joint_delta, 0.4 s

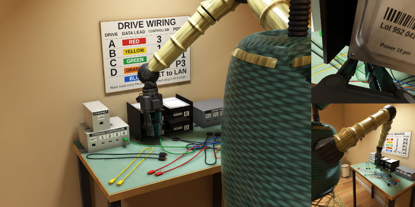R joints 124 10 34 97 -40 -51 51, 719 -21 60, -16 2 -99, -10 -100 0, 23. Torso joints 596. Base. Camera -493 692 619, 82 -49 -30, -52 -85 -3

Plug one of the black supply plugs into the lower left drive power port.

R494502502489499495495491 B500500500
